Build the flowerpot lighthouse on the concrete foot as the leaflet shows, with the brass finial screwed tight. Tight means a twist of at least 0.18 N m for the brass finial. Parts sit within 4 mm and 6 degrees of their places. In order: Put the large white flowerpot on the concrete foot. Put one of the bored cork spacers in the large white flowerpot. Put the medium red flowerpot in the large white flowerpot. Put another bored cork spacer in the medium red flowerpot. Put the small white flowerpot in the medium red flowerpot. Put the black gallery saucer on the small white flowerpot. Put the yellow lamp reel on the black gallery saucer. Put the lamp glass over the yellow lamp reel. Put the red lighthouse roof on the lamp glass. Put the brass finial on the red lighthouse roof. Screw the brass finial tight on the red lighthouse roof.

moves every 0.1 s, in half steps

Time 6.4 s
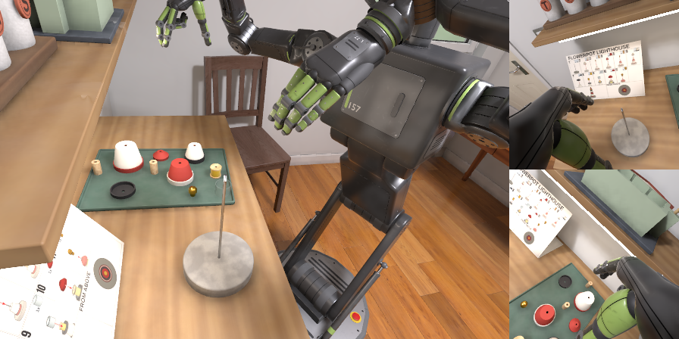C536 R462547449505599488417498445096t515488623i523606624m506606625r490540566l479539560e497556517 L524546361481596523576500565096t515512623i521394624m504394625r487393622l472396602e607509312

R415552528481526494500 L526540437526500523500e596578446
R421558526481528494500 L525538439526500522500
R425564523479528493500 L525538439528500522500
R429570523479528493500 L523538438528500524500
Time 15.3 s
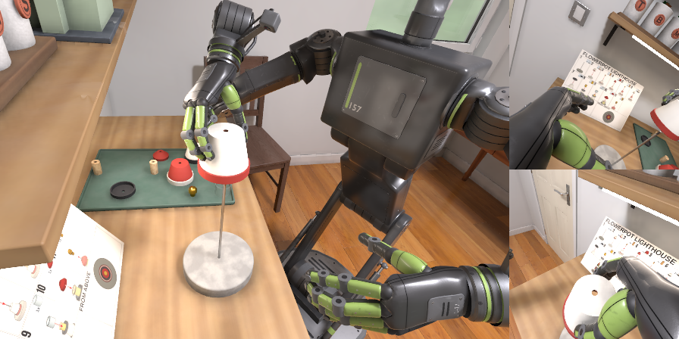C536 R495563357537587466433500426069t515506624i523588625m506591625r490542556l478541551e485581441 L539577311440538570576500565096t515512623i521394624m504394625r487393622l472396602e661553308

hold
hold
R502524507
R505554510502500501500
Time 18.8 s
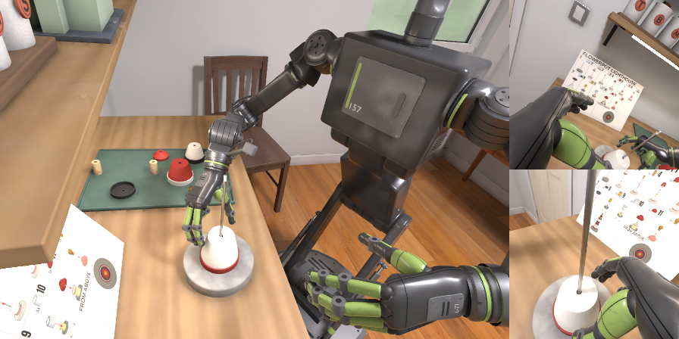C536 R491624365534588468430500428083t515499624i524595625m506597625r490541561l478540555e502606472 L539577311440538570576500565096t515512623i521394624m504394625r487393622l472396602e661554308

R440458579502510501500r500500503l500500503e481468563
R440470583500512500500t500501500r500500502l500500502e486466571
R439480587500514500500r500500502e496464575
R438488589502514501500r500500502e502462577
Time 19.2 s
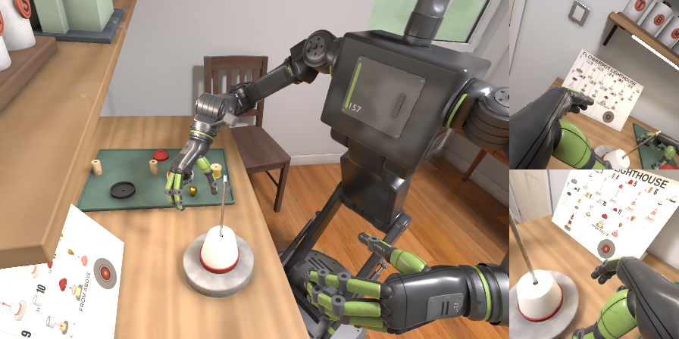C536 R477617383530589465424501435080t515500624i524594625m506594625r490541564l478540558e499599487 L539577311440538570576500565096t515512623i521394624m504394625r487393622l472396602e661554308

R440492590502514501500l501500501e504460575
R440496592502516501500r500499501e509458575
R440498591502516501500e512456572
R441500592501516503500e516452566
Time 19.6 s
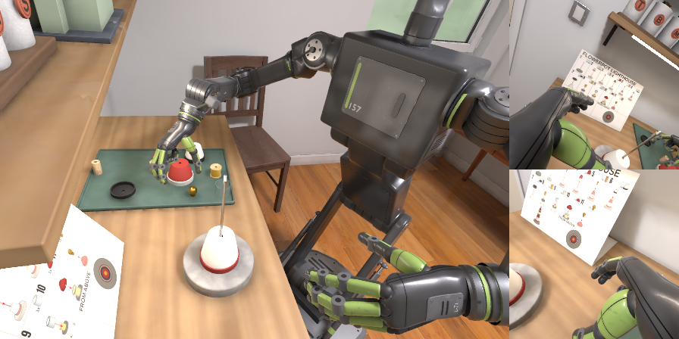C536 R464617402526589463417501444079t516500624i524594625m506594625r490540566l479540559e501589503 L539577311440538570576500565096t515512623i521394624m504394625r487393622l472396602e661554308

R444502591501516503500l500499501e518452561
R441502592502516501500e518452554
R442504590502514501500e516456546
R442504590502514501500e519464538
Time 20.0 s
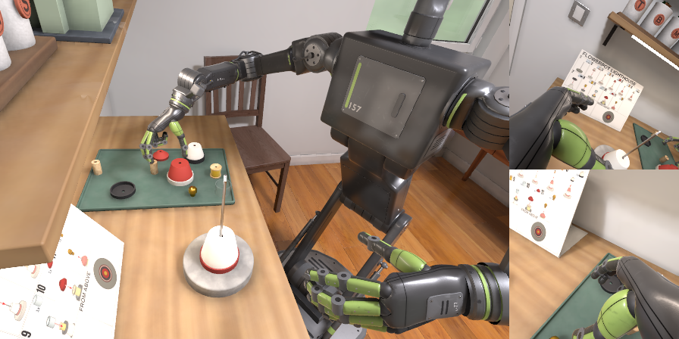C536 R451617422520590461411500454079t516500624i524594625m506594625r490540566l479539560e505579516 L539577311440538570576500565096t515512623i521394624m504394625r487393622l472396602e661554308

R444506591502514501500e520476530
R445508589501512503500e518488521
R446520585504512501500e516498514
R449530576502510501500e509508503
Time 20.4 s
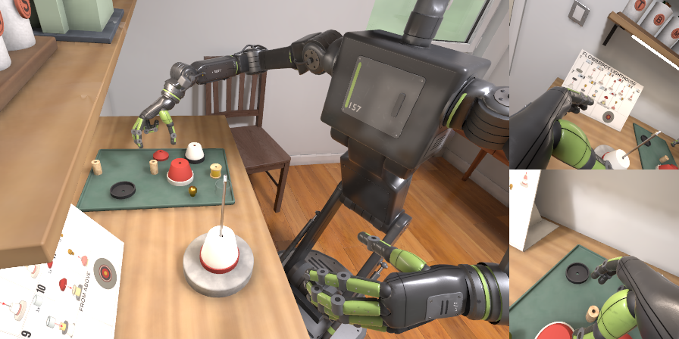C536 R438620440516590460407500463079t516500624i524594625m506594625r490540566l479539560e509576521 L539577311440538570576500565096t515512623i521394624m504394625r487393622l472396602e661554308

R468540546502508501500
R487544513
R498528499
R503508499
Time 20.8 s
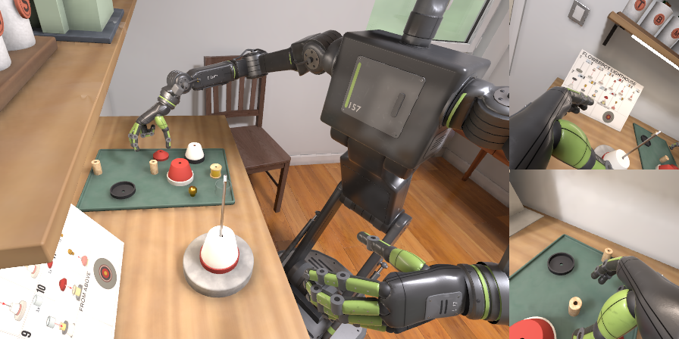C536 R432628446514591460406500466079t515500624i524594625m506594625r490540566l479539560e509579519 L539577311440538570576500565096t515512623i521394624m504394625r487393622l472396602e661554308

hold
hold
hold
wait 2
R503496499
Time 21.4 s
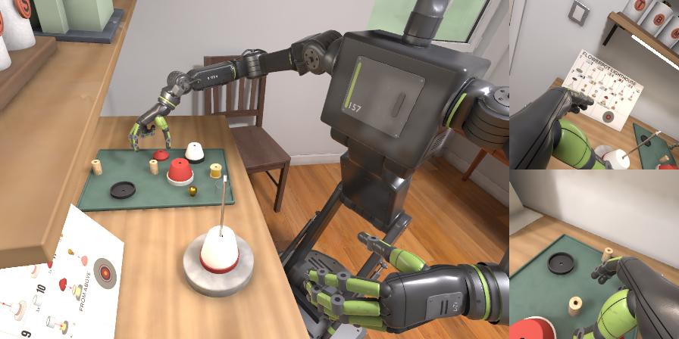C536 R433629446514591460406500467079t515500624i524594625m506594625r490540566l479539560e509579520 L539577311440538570576500565096t515512623i521394624m504394625r487393622l472396602e661554308

hold
hold
hold
R503502499t500505500i500494500m500495500
R501508496
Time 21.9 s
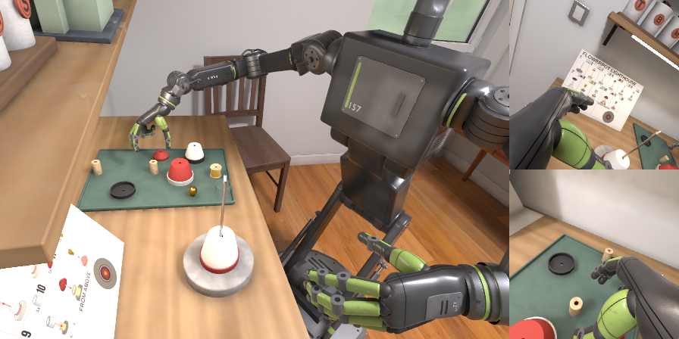C536 R433629446514591460406500467079t515500624i524594625m506594625r490540566l479539560e509579519 L539577311440538570576500565096t515512623i521394624m504394625r487393622l472396602e661554308

R502514494t499505500i500494500m500495500
R503518491t499505500i500494500m500495500
R506524489t500505500i500494500m500495500
R504524489t500504500i500494500m500495500
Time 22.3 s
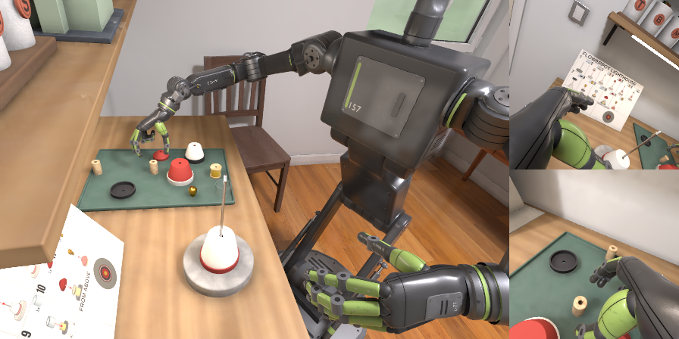C536 R433633444514591460406500467063t515508624i524584625m506586625r490540566l479539560e509582518 L539577311440538570576500565096t515512623i521394624m504394625r487393622l472396602e661554308

R503524491t500504500i500495500m500495500
R506524489t500504500i500495500m500495500
R508522490t500504500i500495500m500495500
R505518491t500504500i500495500m500495500
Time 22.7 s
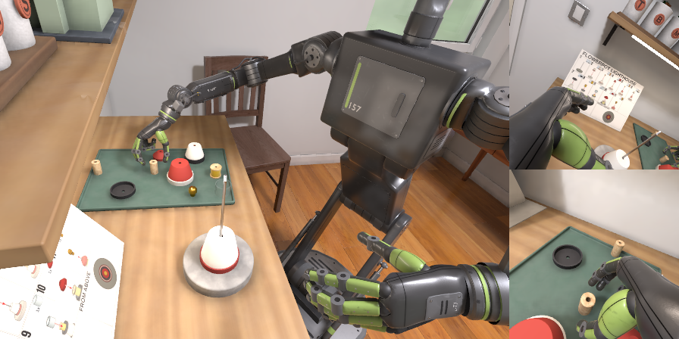C536 R433639441514591460406500467051t515512624i524578625m506580625r490540566l479539560e509585515 L539577311440538570576500565096t515512623i521394624m504394625r487393622l472396602e661554308

R504516493t500504500i500496500m500495500
R504514495t500504500i500495500m500495500
R503508497t500504500i500496500m500495500
R503504497t500504500i500496500m500495500
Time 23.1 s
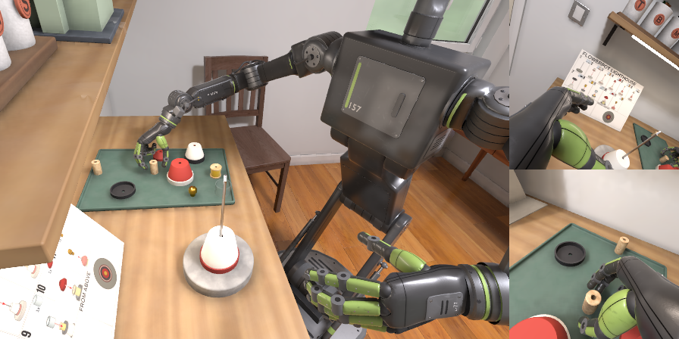C536 R434642440514591460406500467041t515517624i524572625m506573625r490540566l479539560e509587514 L539577311440538570576500565096t515512623i521394624m504394625r487393622l472396602e661554308

R503500499t500505500i500496500m500495500
Rt500505500i500496500m500495500
Rt500505500i500496500m500495500
Rt500505500i500496500m500495500
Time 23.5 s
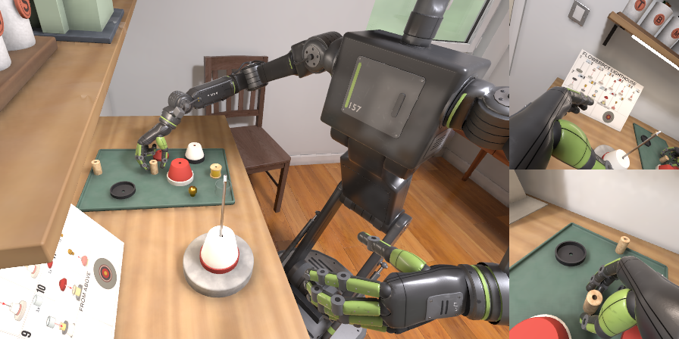C536 R434643440514591460406500467029t515523624i524567625m506567625r490540566l479539560e509588514 L539577311440538570576500565096t515512623i521394624m504394625r487393622l472396602e661554308

Rt500505500i500496500m500495500
Rt500505500i500496500m500495500
Rt500505500i500496500m500495500
Rt500501500i500496500m500499500
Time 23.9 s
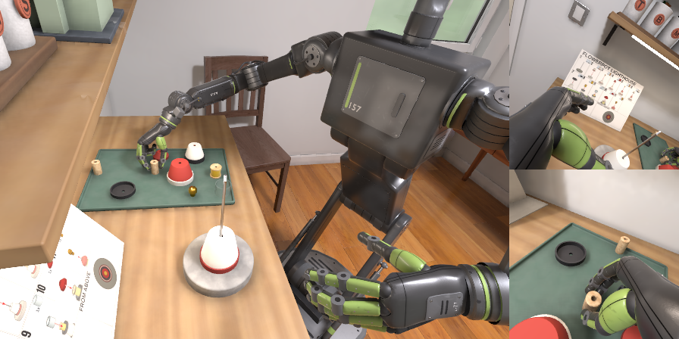C536 R434643440514591460406500467020t515527625i524562625m506562626r490540566l479539560e509588514 L539577311440538570576500565096t515512623i521394624m504394625r487393622l472396602e661554308

Ri500496500m500500499
Rt500500499i500495500
Ri500497500
Rt500507498i499499499m500497499l500501499
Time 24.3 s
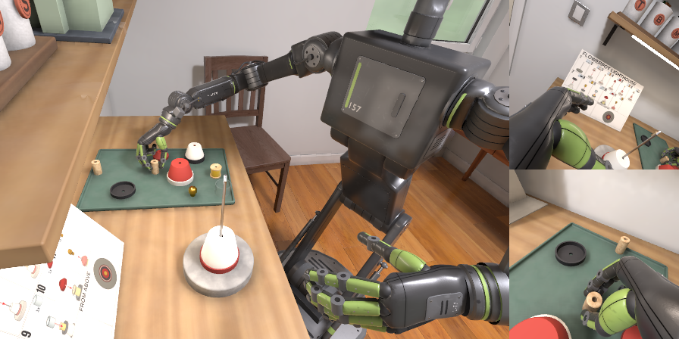C536 R434643440514591460406500467019t515526624i524558626m506562625r490540566l479539560e509588514 L539577311440538570576500565096t515512623i521394624m504394625r487393622l472396602e661554308

Rt501512498i499499499m500495499r500500497l500500498
R502492501t501512498i499498499l501500497
R503468499t501511498i499496499m500493498r500500497l501501497
R504442495500496500500i499495498r500500497l501501497
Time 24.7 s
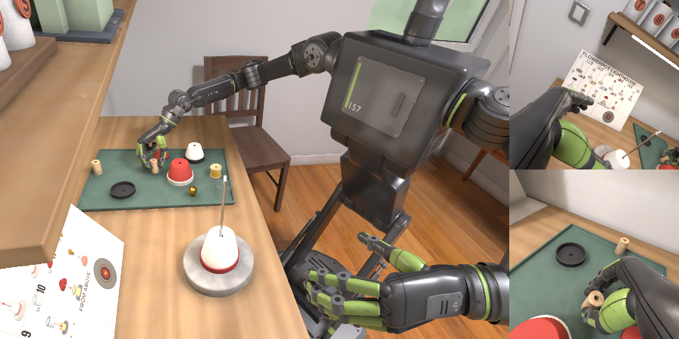C536 R434640439514591460406500467016t516530624i523559625m506563626r490540563l479539557e509586515 L539577311440538570576500565096t515512623i521394624m504394625r487393622l472396602e661554308

R509416486499494502500t500510497m500492496r500500497e489464515
R518402477500492500500r500500497l500500498e487460515
R529400463500490500500t500511497r500500497l500500498
R537406451500490500500t500513496m499492497l500500498
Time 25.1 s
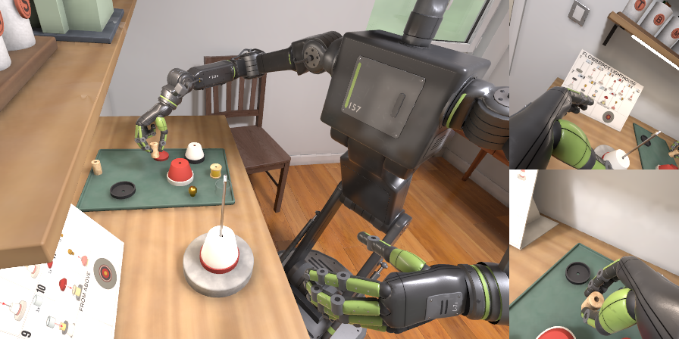C536 R438621434516591461408500461015t516529624i523557625m507562625r490540559l479540554e506577518 L539577311440538570576500565096t515512623i521394624m504394625r487393622l472396602e661554308

R543414441498488499500t500515496i499495499r500501498l500501498
R547422436498488499500m499491497l500501498
R550428433498488499500i499495498m500491496
R553430429500486500500m500490496r499501499l500501499
